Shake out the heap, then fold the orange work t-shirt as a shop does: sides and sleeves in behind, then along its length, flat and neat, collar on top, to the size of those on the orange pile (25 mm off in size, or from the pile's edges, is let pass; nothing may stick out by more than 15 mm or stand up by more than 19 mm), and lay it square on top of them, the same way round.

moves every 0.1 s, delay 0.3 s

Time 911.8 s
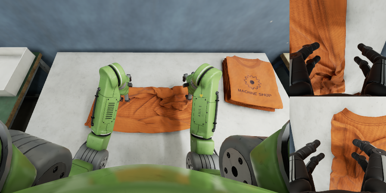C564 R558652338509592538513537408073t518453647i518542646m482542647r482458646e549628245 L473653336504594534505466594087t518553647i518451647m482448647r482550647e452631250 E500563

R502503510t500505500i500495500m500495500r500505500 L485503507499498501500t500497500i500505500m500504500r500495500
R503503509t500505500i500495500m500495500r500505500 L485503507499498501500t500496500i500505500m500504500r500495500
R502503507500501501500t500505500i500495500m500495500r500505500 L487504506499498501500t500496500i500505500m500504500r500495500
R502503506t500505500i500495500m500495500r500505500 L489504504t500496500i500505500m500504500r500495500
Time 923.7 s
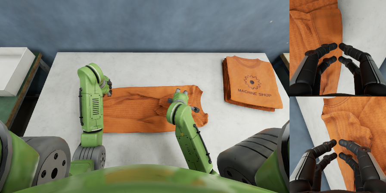C564 R545658327524572565475569432003t519491647i518510647m482510647r482491646e560632218 L446662341496595530489469594003t518510646i518491646m482490646r482509646e450633251 E500563

R485500500
R494499500
hold
R500500499
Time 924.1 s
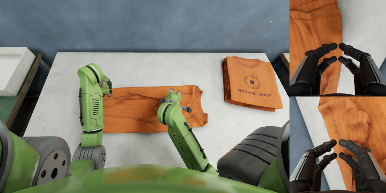C564 R536659328524572565475569432003t519491647i518510647m482510647r482491646e561633224 L446662341496595530489469595003t518510646i518491646m482490646r482509646e450633251 E500563

R501502499
R506513498
R511524497
R509524497
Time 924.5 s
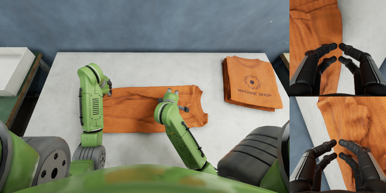C564 R534659328524572565475569432003t519491647i518510647m482510647r482491646e561633226 L446662341496595530489469594003t518510646i518491646m482490646r482509646e450633251 E500563

R503518498
R500515499
R500514499
R500508499
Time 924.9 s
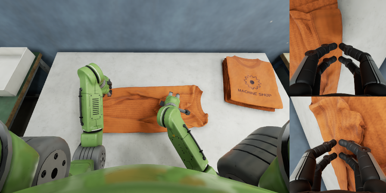C564 R538667327524572565475569432003t518491647i518510647m482510647r482491646e562634222 L446662341496595530489469595003t518510646i518491646m482490646r482509646e450633251 E500563

R499502499
R498495500m500501500
R496489501m500502500
R495486501
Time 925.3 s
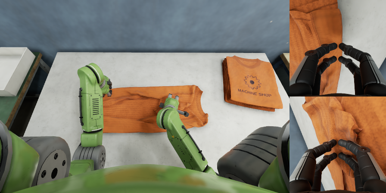C564 R537672327524572565475569432002t519491647i518508646m482508647r482491646e563634221 L446662341496595530489469594003t518510646i518491646m482490646r482509646e450633251 E500563

R494486501m500501500
R489490502
R484495502
R481497503
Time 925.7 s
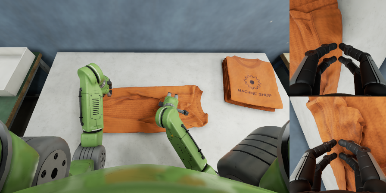C564 R536668328524572565475569432003t519491647i518509647m482510647r482491646e562634223 L446662341496595530489469595003t518510646i518491646m482490646r482509646e450633251 E500563

R481499503
R486505502
R492512501
R495515500
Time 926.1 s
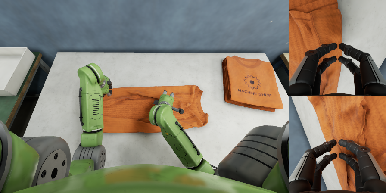C564 R529666329524572565475569433003t518491647i518510647m482510647r482491646e561635228 L446662341496595530489469594003t518510646i518491646m482490646r482509646e450633251 E500563

R496514500
R498509500
R500503499
R500494499
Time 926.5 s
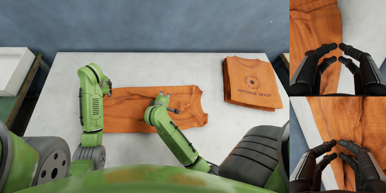C564 R526671330524572565475569432003t519491647i518510647m482510647r482491646e560636231 L446662341496595530489469595003t518510646i518491646m482490646r482509646e450633251 E500563

R500488499
R500485500
R499484500
R494479501
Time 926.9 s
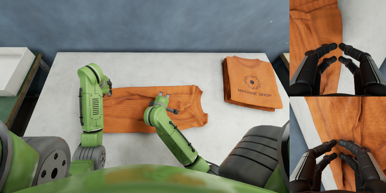C564 R525670330524572565475569432002t519491647i518509647m482510647r482491646e560636231 L446662341496595530489469594003t518510646i518491646m482490646r482509646e450633251 E500563

R489475501
R485472502
R486474502
R491484502
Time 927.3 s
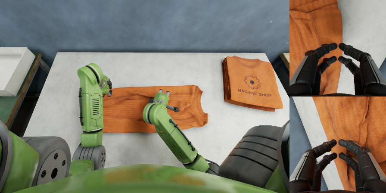C564 R524663330524572565475569432003t518491647i518510647m482510647r482491646e558636232 L446662341496595530489469595003t518510646i518491646m482490646r482509646e450633251 E500563

hold
R500499499
hold
R501499500500499500500t500497500i500503500m500503500r500497500 L502499499t500503500i500496500m500497500r500503500
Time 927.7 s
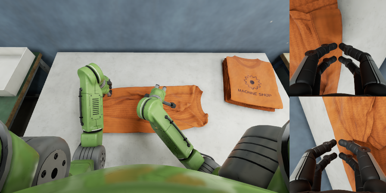C564 R519655331524572565475569432003t519491647i518510647m482510647r482491646e554635238 L446662340496595530489469595003t518510646i518491646m482490646r482509646e450633251 E500563

R504499510497494499500t500492500i500508500m500508500r500491500 L508496501499498500500t500509500i500491500m500491500r500509500
R508498520493490497500t500487500i500513500m500513500r500486500 L514493502498495499500t500514500i500486500m500486500r500514500
R510497525492487497500t500484500i500517500m500517500r500483500 L518492502497494498500t500516500i500483500m500483500r500517500
R510496526492486497500t500483500i500518500m500518500r500482500 L518493502497494498500t500517500i500482500m500482500r500518500
R510496525492486497500t500484500i500517500m500517500r500483500 L518492502497494499500t500515500i500483500m500484500r500517500
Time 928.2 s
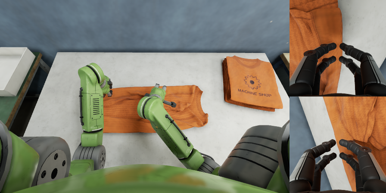C564 R519655333522573564478568430009t518487647i518513647m482513647r482488646e554635238 L448662341496595530488470595010t518513646i518487646m482487646r482513646e450633252 E500563

R509495525492487497500 L518491502497494499500m500489500r500511500
R510496525492487497500 L518492502497494499500
R510496525492487497500 L518492502498494498500
R510496525492487497500 L518492502498494498500
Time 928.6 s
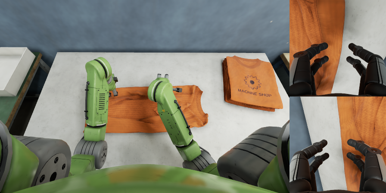C564 R523654343514580558495560420051t518466647i518533647m482533647r482467646e548634244 L455659342495597526479474594051t518534647i518467646m482467646r482533647e451631256 E500563

R509497525492487497500 L519492502497494498500
R509496525493487497500 L520492502497494499500
R509497524493486497500 L521494502497494499500
R509497523492486497500 L524496503497492498500
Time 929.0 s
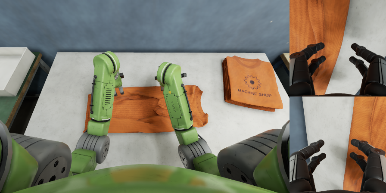C564 R527653354507586550513549414061t518461647i518538647m482539647r482461646e544631256 L462656343495598522470478593061t518538647i518461646m482461646r482539646e453628261 E500563

R508499522492487497500 L527497503496490498500
R507500522492487497500 L530499504496490497500e511489516
R507500521492487496500e500486533 L531500504496490497500e511486516
R508499520493487496500e500486532 L531501504495489497500e513486516
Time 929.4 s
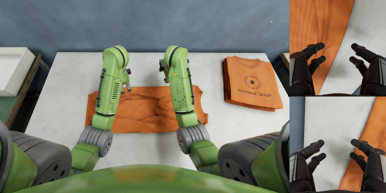C564 R531652364502591541532538413061t518461647i518538647m482539647r482461646e543626270 L471654344495598517460483590061t518539647i518461646m482461646r482539646e456625266 E500563

R507501520493487497500e500494517 L532501503495489498500e513487516
R507500521492487497500e501495515 L532500504496489497500e514487516
R507500521491487497500 L532501503496489497500
R507499522491487497500 L531500504496490497500
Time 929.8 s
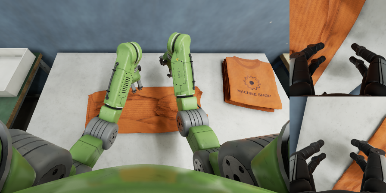C564 R534654373500596530550526417061t518461647i518538647m482539647r482461646e543621283 L484655346496600509446490584061t518539647i518461646m482461646r482539646e461621273 E500563

R507499520493488497500 L529500504496490498500e514491517
R504500511496493498500e501488515 L518500502497494498500e509492510
L507499499
hold
